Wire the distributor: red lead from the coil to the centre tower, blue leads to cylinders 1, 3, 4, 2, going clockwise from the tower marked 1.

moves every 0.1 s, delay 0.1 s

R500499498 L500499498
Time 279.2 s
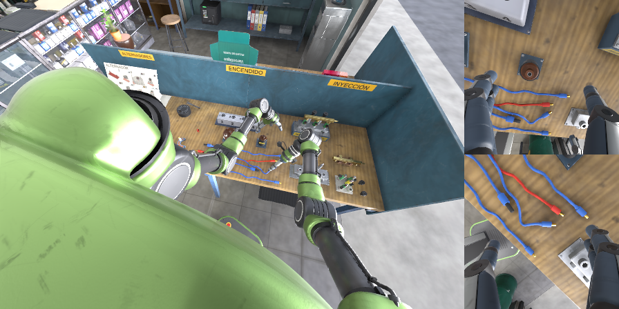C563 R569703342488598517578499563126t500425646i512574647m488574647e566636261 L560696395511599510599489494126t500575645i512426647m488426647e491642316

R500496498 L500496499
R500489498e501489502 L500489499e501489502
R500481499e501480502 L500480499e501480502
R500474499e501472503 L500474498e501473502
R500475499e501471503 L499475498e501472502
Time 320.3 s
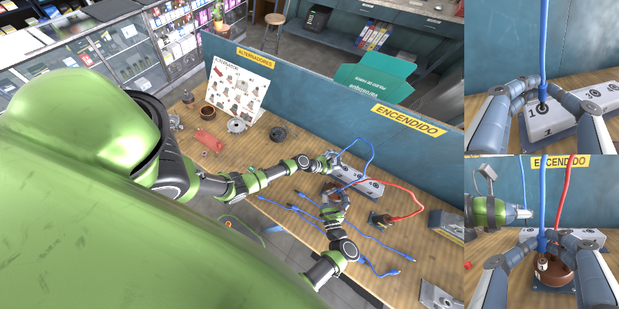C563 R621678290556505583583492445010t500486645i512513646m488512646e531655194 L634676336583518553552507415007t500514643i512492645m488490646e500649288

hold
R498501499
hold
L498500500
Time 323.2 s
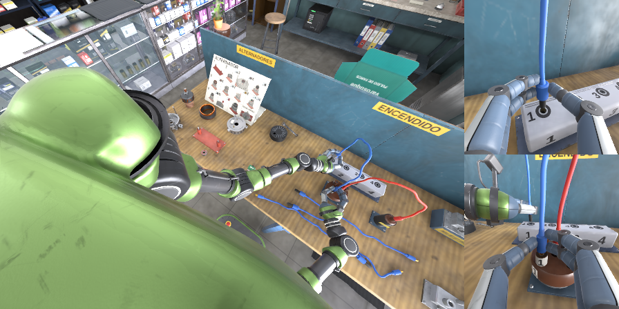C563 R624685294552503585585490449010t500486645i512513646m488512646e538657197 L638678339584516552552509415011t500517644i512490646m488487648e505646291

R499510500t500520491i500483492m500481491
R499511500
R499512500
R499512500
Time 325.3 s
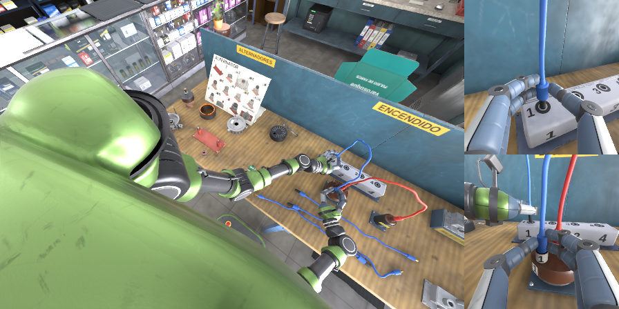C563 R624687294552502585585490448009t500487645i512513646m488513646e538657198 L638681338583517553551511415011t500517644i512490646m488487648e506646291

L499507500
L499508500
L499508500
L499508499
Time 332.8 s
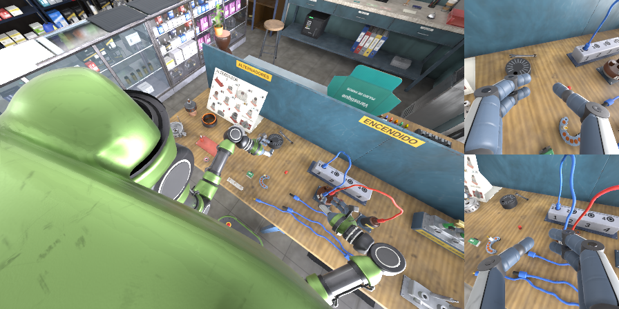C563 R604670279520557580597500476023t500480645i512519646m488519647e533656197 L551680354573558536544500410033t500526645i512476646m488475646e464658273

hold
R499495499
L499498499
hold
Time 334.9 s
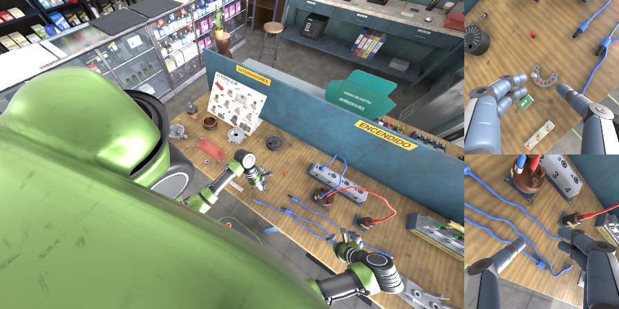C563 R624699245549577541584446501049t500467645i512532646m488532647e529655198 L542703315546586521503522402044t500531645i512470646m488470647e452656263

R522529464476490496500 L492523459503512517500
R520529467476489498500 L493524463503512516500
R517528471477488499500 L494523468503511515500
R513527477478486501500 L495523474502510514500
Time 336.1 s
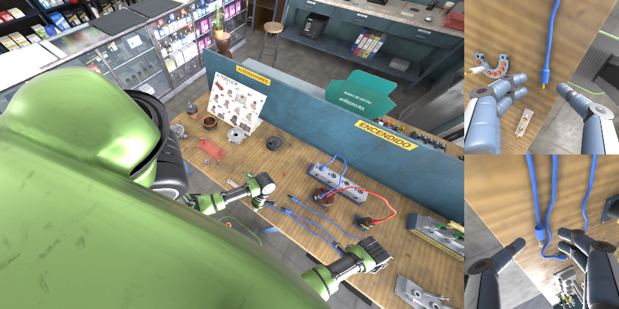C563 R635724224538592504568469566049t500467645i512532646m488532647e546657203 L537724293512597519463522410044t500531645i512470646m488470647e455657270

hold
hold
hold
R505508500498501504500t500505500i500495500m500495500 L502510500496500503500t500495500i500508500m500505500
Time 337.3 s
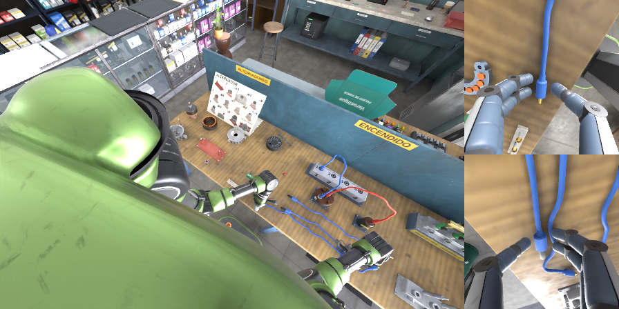C563 R639733224524597497573484567031t500475645i512523646m488523647e559657208 L538734293503600506462506408027t500522645i512479646m488478646e466658274

R493499495t500504500i500495500m500495500 Lt500493498i500506499m500506499
R491499492t500504500i500495500m500495500 Lt500501501i500499501m500500501
R490499491t500504500i500495500m500495500
R491499492t500504500i500501500m500500499 Lt500506503i500496501m500497501
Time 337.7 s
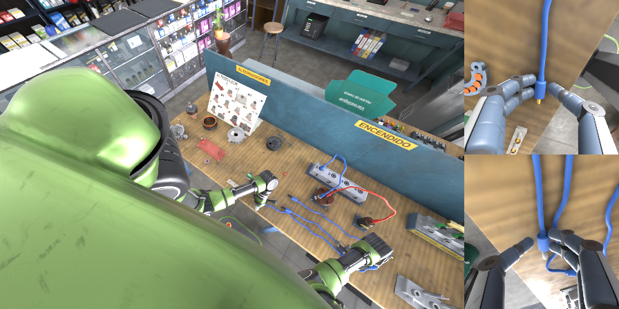C563 R638733223524597497573484567021t500480645i512518647m488518647e558657208 L539735293503600505461506408017t500517643i512483646m488482646e467658275

Rt500504501i500501500m500500499
Rt500504501m500501500 Lt500506502
Rt500505500
R498501499t500506500m500500501 Lt500507502
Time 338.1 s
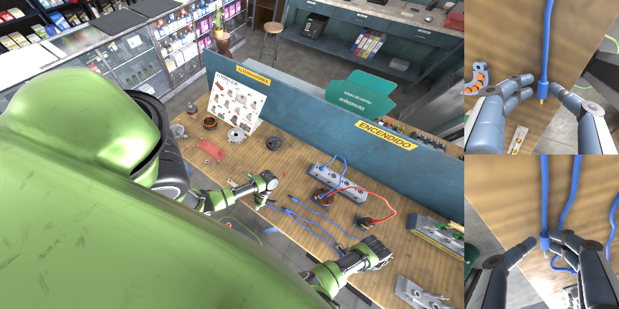C563 R636733222524597497573484567018t500484646i512519647m488519646e556657206 L539734293503600505461506408022t500519645i512480647m488480647e467658274

Rt500506500m500499500
Rt500501500i500497500m500497500 Lt500508502
Rt500487500i500504500m500504500
R499501500i500505500m500505500 Lt500509503
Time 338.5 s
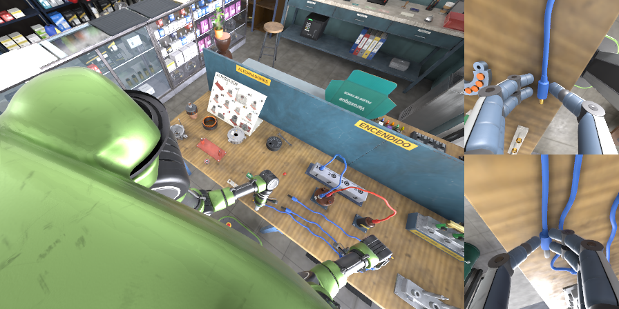C563 R636733222524597497573484567012t500490646i512519647m488518647e556657206 L539734293503600505461506408023t500519645i512480647m488479647e467658274

Ri500506500m500506500
Ri500504499m500504499 Lt500509503
R499502500i500501500
R499506500i500499500 Lt500509502
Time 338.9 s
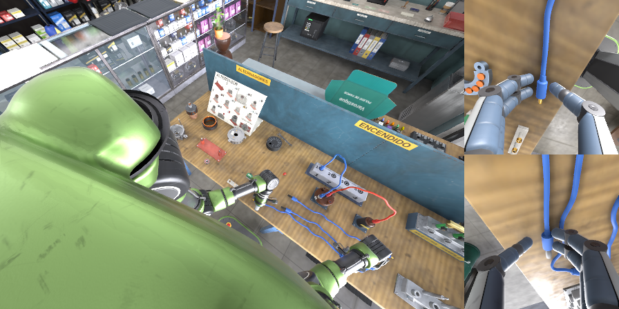C563 R636733222524597497573484567030t500477646i512524647m488524647e556657206 L539734293503600505461506408024t500520645i512480647m488479647e467658274

R499506500m500499500
Lt500509502
R500505500t500499500m500497501
Ri500498500
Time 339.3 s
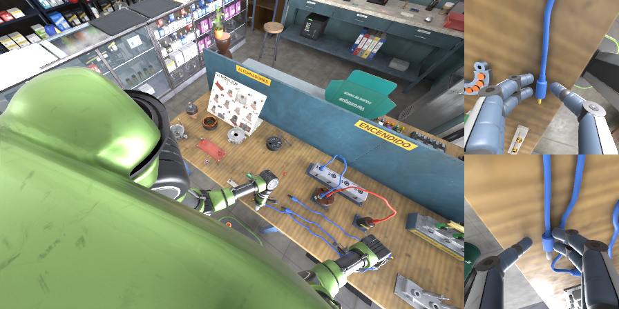C563 R636734222524597497573485567031t500477645i512524647m488525646e557657207 L539734294503600505461506408025t500522646i512480647m488479647e467658275

hold
Rt500499501m500497500
Rt500499501i500498500
R499504499t500503501i500499500m500498500 Lt500497501i500505500m500505500
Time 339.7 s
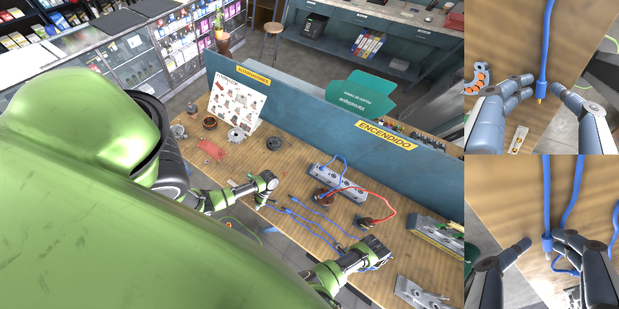C563 R637734222523597497573485567030t500476645i512523647m488524647e558657207 L539734294503600505462506408025t500522646i512480647m488479647e467658275

R499503499t500504501m500499500 L498502499t500495500
R499502500500500500500 Lt500495500i500505500m500505500
R500503500t500505500i500501500 Lt500494500i500505500m500505500
Rt500505500i500501500 L499503501t500494500i500505500m500505500
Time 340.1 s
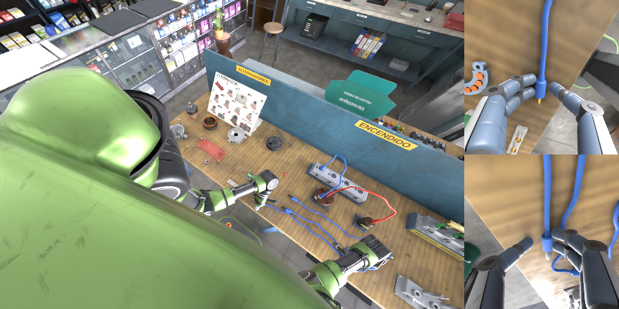C563 R636734222523597497573485567027t500479646i512523647m488523647e557657207 L539734293503600505461506408018t500519646i512484647m488484647e467658275

R500504500t500505500i500500499 Lt500494500i500505500m500505500
Rt500505500i500499500 Lt500499500i500506500m500501500
Rt500505500i500499500 L499504500t500492497i500505498m500506498
Rt500504500i500501500 Lt500484493i500511495m500512495
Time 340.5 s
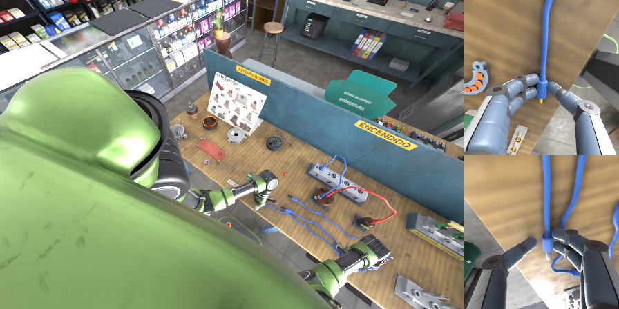C563 R636734222523597497573485567022t500485645i512523646m488524647e557657207 L539734293503600505461506408012t500516646i512487647m488486647e467658275

Rt500504500 Lt500476488i500517491m500518491
Rt500504500 Lm500518491
Rt500504500 Li500518492m500519492
Rt500504500 L499502500m500519492
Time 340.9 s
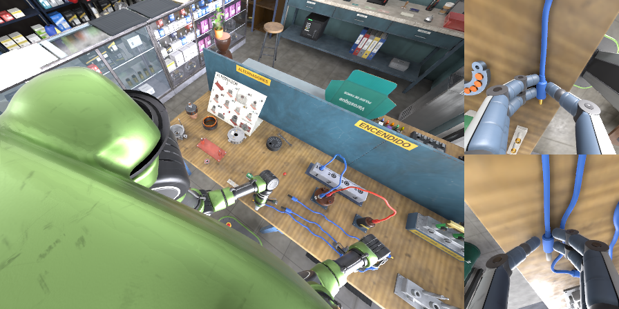C563 R636734222523597497573485567018t500490645i512524646m488524647e557657207 L539735293503600505461506408008t500513644i512488646m488487646e467658275

Rt500504500
Rt500503498i500496499m500494498
Rt500510494i500490497m500488496
Rt500516490i500483495m500481494
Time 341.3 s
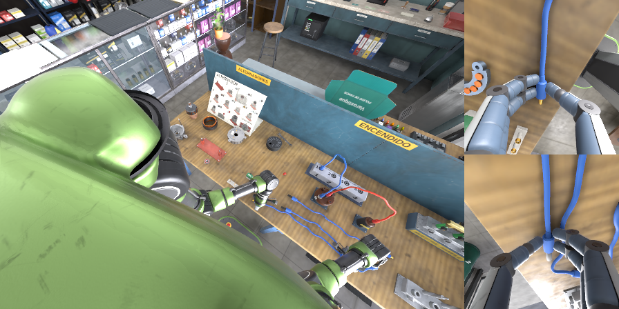C563 R636734222523597497573485567014t500494645i512524646m488525647e557657207 L539735293503600505461506408008t500513644i512488646m488487646e467658275

Rt500518490i500483495m500481494
Rm500481494 Lt500480491
hold
Rt500516491i500485495m500482494
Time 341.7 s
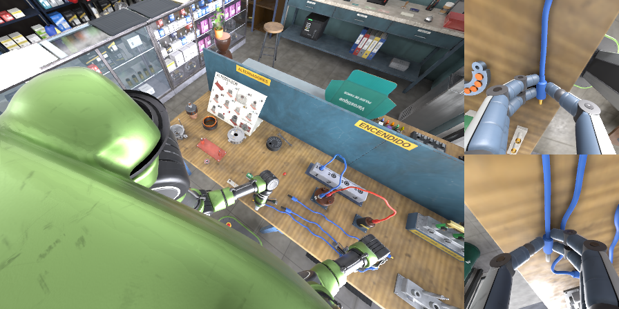C563 R636735222523597497573485567008t500497643i512520645m488522646e557657207 L539735293503600505461506408008t500513644i512488646m488487646e467658274

Rt500514492i500486496m500483495
R498496500502500499500t500510495i500490497m500487496 L499499500501499498500
R497490500506502498500t500511494 L500492499501499495500
R496480501511503496500t500510495 L501482498501500492500
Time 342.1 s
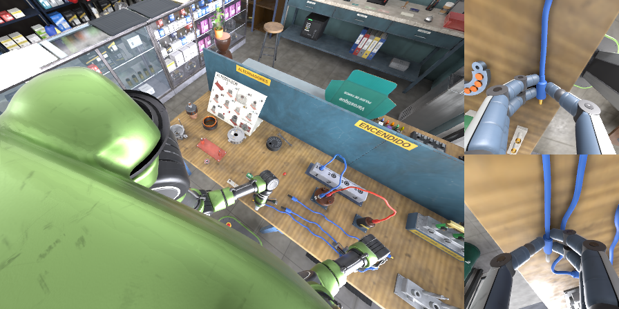C563 R636735222523597497573485567007t500497642i512520646m488521646e557657207 L539735293503600505461506408008t500513644i512488646m488487646e466658274

R494470501516505494500 L502471497502500489500t500482492i500517492m500518492
R493463501520506492500 L502464495502500486500t500487495i500513494m500514494
R492460501522507491500 L503460495502500485500
R492458502522507491500 L504458495501500484500
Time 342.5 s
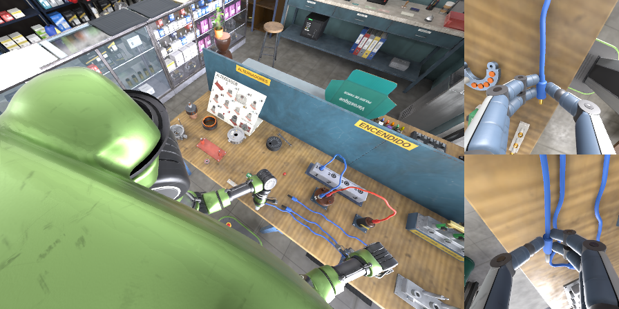C563 R635727222529595510574471560007t500497643i512520646m488521646e549658204 L540727292513599507463511408008t500513644i512488647m488487647e460657272

R492457503522507491500 L505457496501500484500
R493457505523507492500 L508457497500500484500
R494457508523507493500 L512456499499501483500
R497456512523508494500 L517456502497501482500
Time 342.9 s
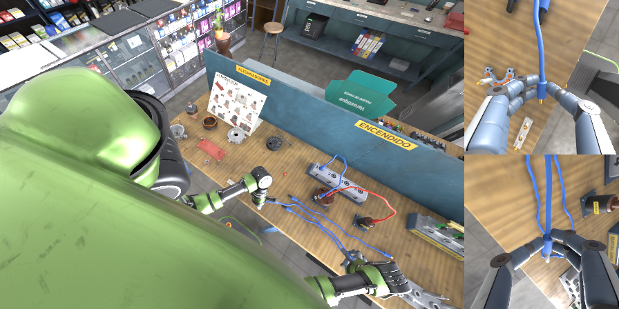C563 R633714224540587529574450545007t500497643i512520646m488521646e539657203 L542714291530595508465519408009t500514645i512488647m488487647e453657268

R500456517523509496500 L524457506495502481500
R502457521523509499500 L531458510493503480500
R504458524523509501500 L537459513492504479500
R506459526523509503500 L540460515491505479500
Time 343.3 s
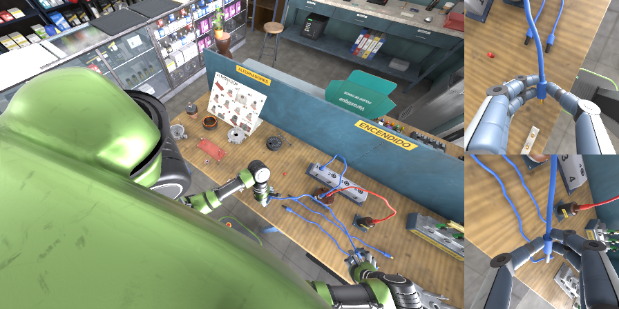C563 R633699229548575546575438523007t500497643i512520646m488521646e534656204 L550700292549587502468521408009t500514645i512488647m488487646e453657267

R506460527523509504500 L541460516491506479500
R507460527523509505500 L541461516491506479500t500484493i500515493m500516493
R506460527524508505500 L541461516491506478500t500485494i500514493m500515493
R506460527524508506500 L541462516490506479500
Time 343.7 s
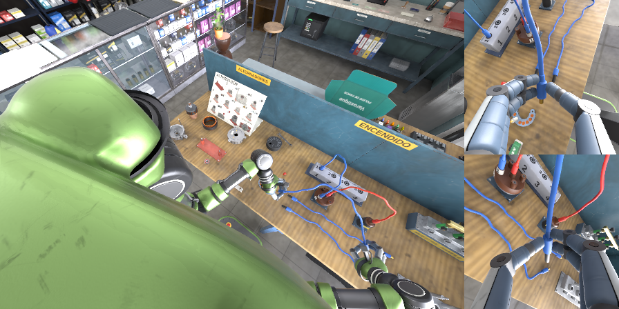C563 R635686238551563558578437500007t500497643i512520646m488521646e536657204 L563687297567574491467518408009t500514645i512488647m488487646e461658271

R506461528524507506500 L542462516490507479500t500486495i500513494m500514494
R506461529523506507500 L543463517490507479500t500484493i500515493m500515493
R507463530523505508500 L545464517490507479500t500486494i500513494m500514494
R507464531523504509500 L546465518490507480500t500485494i500514494
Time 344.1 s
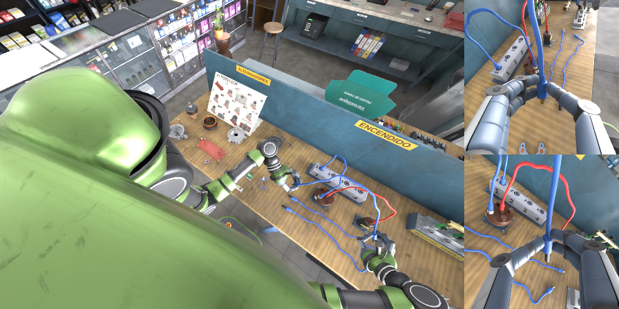C563 R638674247553551568581445477007t500497643i512520646m488521646e539657204 L577675301580555478464516408009t500514645i512489646m488488646e471657279

R507464531523504510500t500513493i500488496m500485495 L548465518490507481500t500486494i500513494
R507464532523503510500t500511495i500490497m500487496 L549466518489507481500t500484493i500515493m500515493
R507465533523503511500 L550466518488507482500t500485494i500514494m500514494
R508465534523502511500 L551466518487507482500t500483493i500516493m500516493
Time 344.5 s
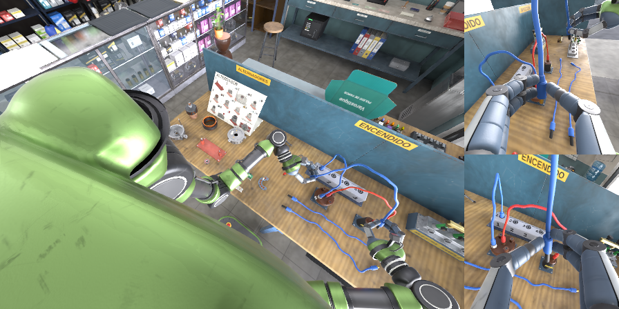C563 R641662258552538576584462462007t500497643i512520646m488521646e543657204 L593663306588533465459513409009t500514645i512489646m488488646e484654289

R508465534523501512500t500512494i500489497m500486496 L552466519487506483500t500481491i500517492m500518492
R507466532521500511500m500487496 L549468518487505485500t500480490i500518491m500519491
R506471528518500511500m500486496 L543472515488504487500
R504477521514499508500m500487496 L532478511491503490500t500485494i500515494m500515494
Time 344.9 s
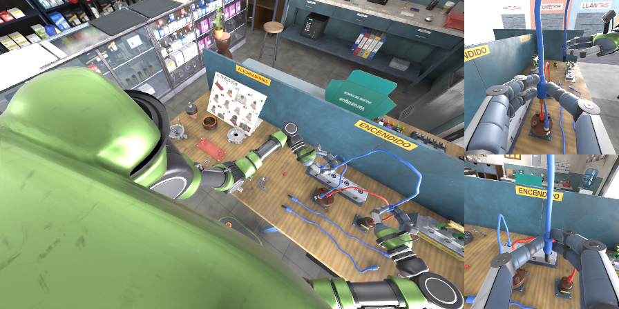C563 R644651269550524583587483453007t500497643i512520646m488521646e549658204 L610652312589511455455507411008t500514645i512489646m488488646e499646300

R502486512t500511494 L518486506t500487495i500513494m500514494
hold
L500497500499500499500
hold
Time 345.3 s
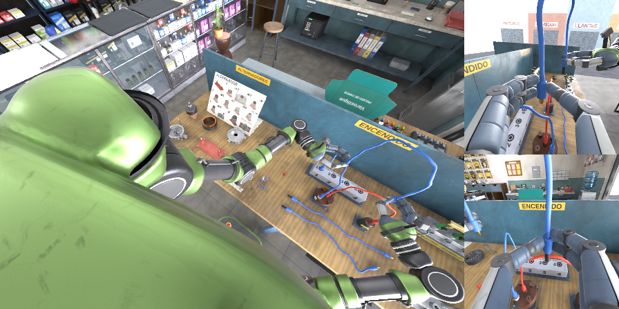C563 R645645274548518586588495452007t500497643i512520646m488521647e551658204 L618647314588500453453504412009t500514645i512489646m488488646e507640305

hold
hold
hold
hold
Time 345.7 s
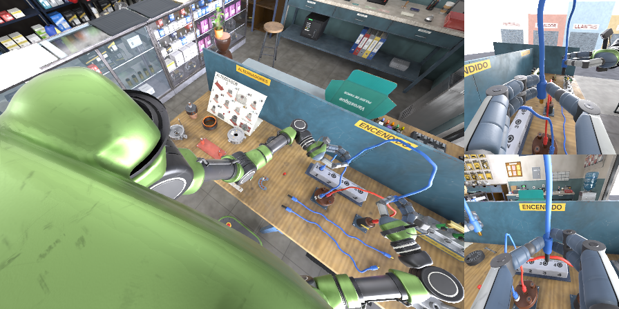C563 R645645274548517586588495452007t500497643i512520646m488521647e552658204 L618646315588499453453504412009t500514645i512489646m488488646e508640305

R498499500 L498499500
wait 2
R498500500 L498500500
R498503500e500504500 L498504500e501503501
R498508500e500509500 L499509500e501508501
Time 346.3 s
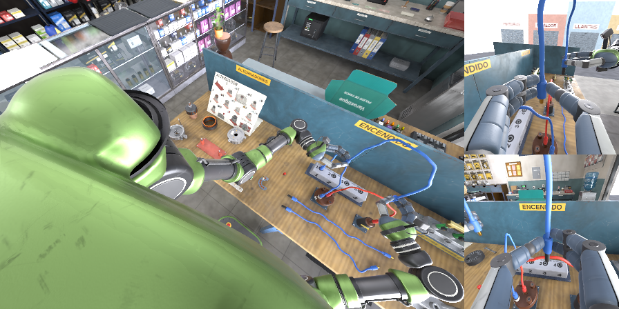C563 R645645274548517586588495452007t500497643i512520646m488521647e552658204 L618647315588499453453504412009t500514645i512489646m488488646e508640305

R499514500e501516500 L499515500e501515501
R499520500e501522500 L499520500e501521501
R499526500e500526500 L498526500e501525501
R498532500e499528500 L498532499e501527501
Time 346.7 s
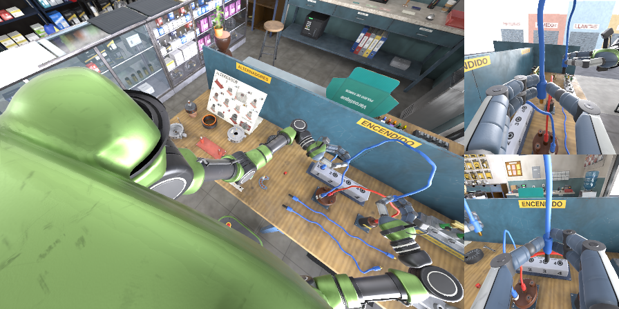C563 R645645274548517586588495452007t500497643i512520646m488521647e552657204 L618647315588499453453504412009t500514645i512489646m488488646e508639306

R498533500e499528500 L498532499e501527501
R498531499e499528500 L499530499e501527501
R499530499e500528500 L499529499e501527501
R499527499e501528500 L499527500e501527501
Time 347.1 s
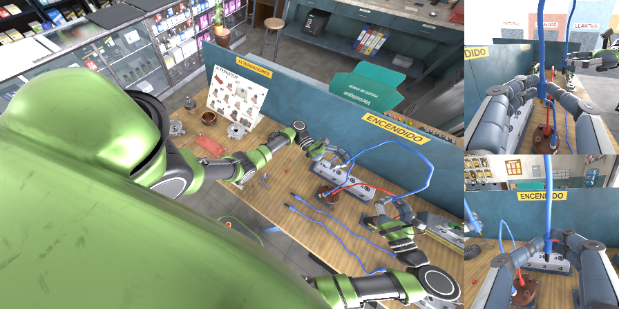C563 R645647274548517586588495452007t500497643i512520646m488521647e551656204 L618648315588499453453504412009t500514645i512489646m488488646e508639306

R499527500e501528500 L498528500e501527501
R499525500e501528500 L498526500e501527501
R498527500e500528500 L498527500e501527501
R498526500e500528500 L499526499e501527501
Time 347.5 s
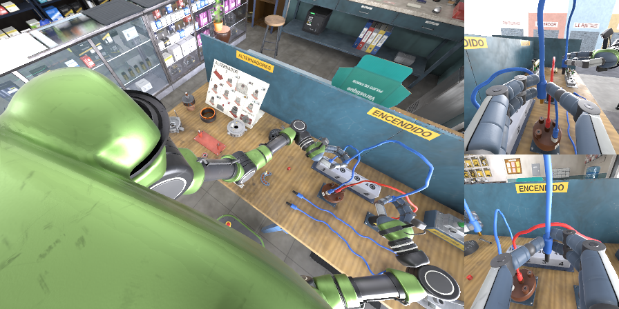C563 R645647275548517586588495452007t500497643i512520646m488521647e551656204 L618648315588499453453504412009t500514645i512489646m488488646e508639306

R498527499e500528500 L499527499e501527501
R499526499e501528500 L499526499e501527501
R499527499e501528500 L498527500e501527501
R499528500e500528500 L498528500e501527501
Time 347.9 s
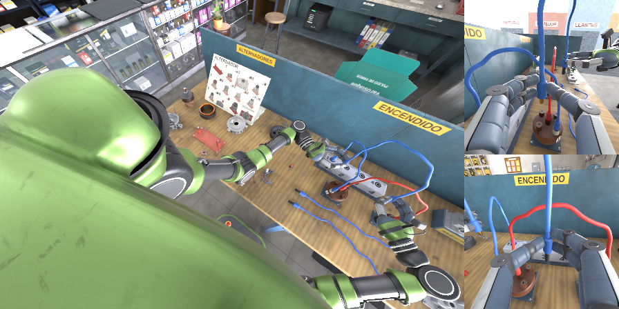C563 R645647274548517586588495452007t500497643i512520646m488521647e551656204 L618648315588499453453504412009t500514645i512489646m488488646e508638306

R499527500e501528500 L498527500e501527501
R498526500e500528500 L499527499e501527501
R498527500e500528500 L499527499e501527501
R498526500e500528500 L499526499e501527501
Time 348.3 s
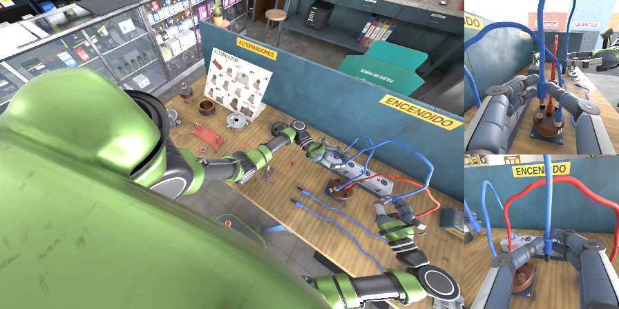C563 R645647274548517586588495452007t500497643i512520646m488521647e551656204 L618648315588499453453504412009t500514645i512489646m488488646e508639306

R499527500e501528500 L499526500e501527501
R499526499e501528500 L499526500e501528501
R499527499e501529500 L498528500e501528501
R499527499e501529500 L498527500e500528500
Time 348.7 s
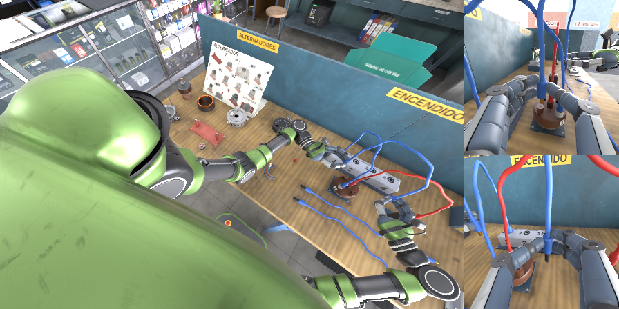C563 R645647275548517586588495452007t500497643i512520646m488521647e551656204 L618648315588499453453504412009t500514645i512489646m488488646e508638306

R499524500e501528500 L498524499e500528500
R499518500e502525500 L499518499e500525500
R499511500e502518500 L499512499e501518500
hold
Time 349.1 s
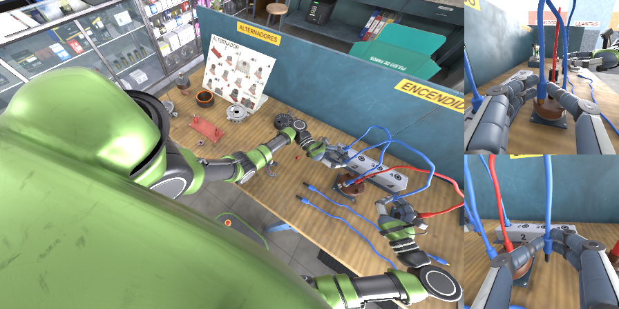C563 R645645274548517586588495452007t500497643i512520646m488521647e551657204 L618647315588499453453504412009t500514645i512489646m488488646e508639306

hold
hold
hold
R502500507500500499500 L501499499501500500500
R507500515501500498500 L503498498502500499500
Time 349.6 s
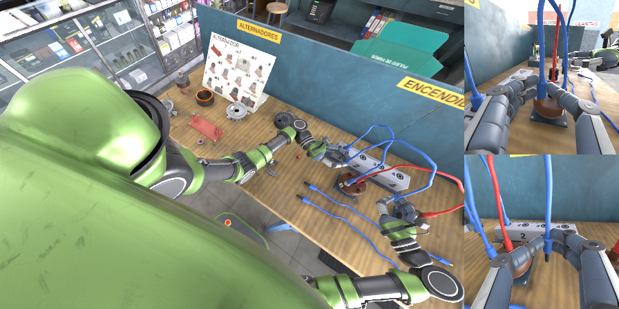C563 R645645275548517586588495452007t500497643i512520646m488521647e552658204 L618647315588499453453504412009t500514645i512489646m488488646e508640306

R514499528501500497500 L507497495503500499500
R519500539501500497500 L509498494503501499500
R524500547 L512498492
R526500552t500512494i500488496m500486495 L514499491
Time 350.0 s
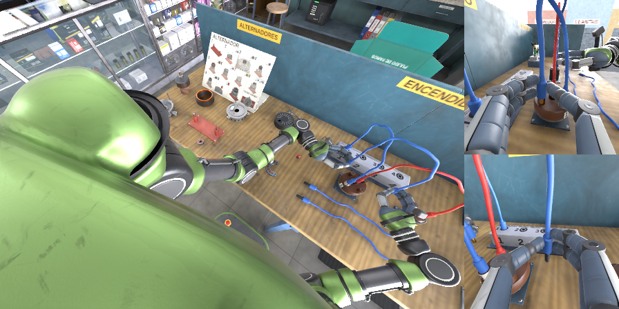C563 R650645283548515586588493452007t500497643i512520646m488521647e557657206 L621646314588500452452507412009t500514645i512489646m488488646e509639306

R528500554t500514492i500486495m500484494 L515501491
R527501554t500516491i500485495m500482494 L515502491
R525503551t500517490i500484494m500481493 L515504491
R522505545 L515505491
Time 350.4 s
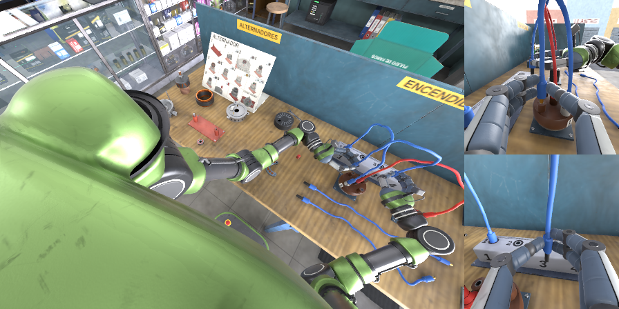C563 R660645300548515586588493452007t500497643i512520646m488521647e568655211 L626647311588500452452507413009t500514645i512489646m488488646e513637306

R517507536 L513507492
R513507526 L511508493
R507505515t500514492i500486495m500484494 L506505494
Rt500510495i500490497m500487496
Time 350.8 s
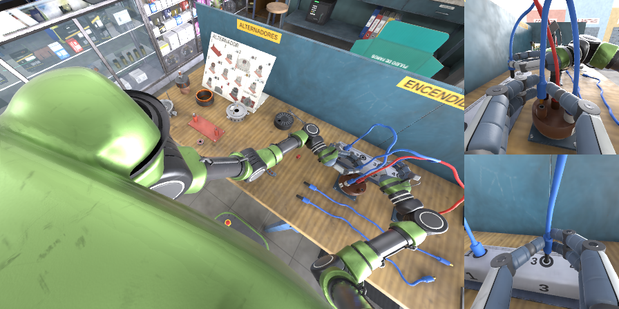C563 R666648312548515586588493452006t500497642i512520646m488521647e577652217 L630649308588500452452507413009t500514645i512489646m488488646e516634305

Rt500511495 L499500498t500487495m500515493
hold
hold
hold
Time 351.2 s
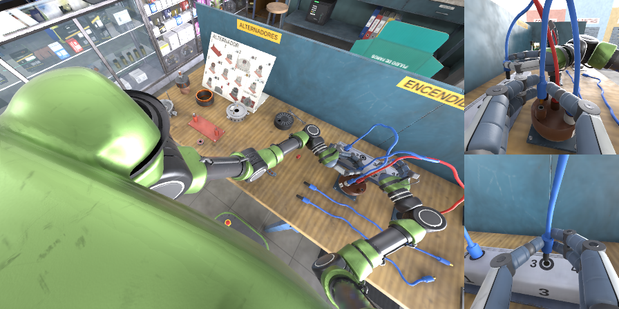C563 R666648313548515586587493452009t500496644i512521646m488522647e578652218 L631649307588500452452507413009t500514645i512489646m488488646e517633305

L499500501501500501500
L499502501501500502500
L499503501
L498505500501500501500
